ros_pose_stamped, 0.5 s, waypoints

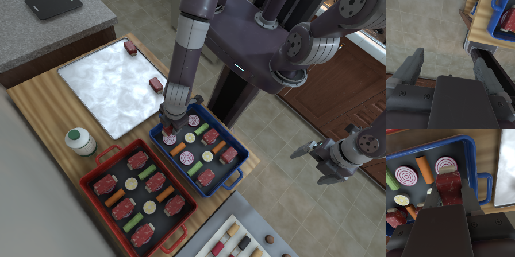R 408 44 104, 0 -2 -100, -3 -100 2, 38. L 217 446 231, 0 0 -100, 1 -100 0, 94. Base. Camera 638 256 774, -38 -21 -90, -72 67 15
right_pose: {position: {x: 0.4081, y: 0.0436, z: 0.1044}, orientation: {x: 1.000, y: -0.015, z: -0.001, w: 0.011}}
right_gripper: {position: 0.0381}
left_pose: {position: {x: 0.2165, y: 0.4459, z: 0.2307}, orientation: {x: 1.000, y: 0.006, z: -0.002, w: 0.000}}
left_gripper: {position: 0.0940}
base: {forward: 0.0000, left: 0.0000, turn_left: 0.000}

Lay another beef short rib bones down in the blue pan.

right_pose: {position: {x: 0.4206, y: 0.1480, z: 0.0707}, orientation: {x: 1.000, y: 0.000, z: -0.002, w: 0.007}}
right_gripper: {position: 0.0351}
left_pose: {position: {x: 0.2164, y: 0.4460, z: 0.2306}, orientation: {x: 1.000, y: 0.006, z: -0.002, w: 0.001}}
base: {forward: 0.0001, left: 0.0000, turn_left: 0.000}
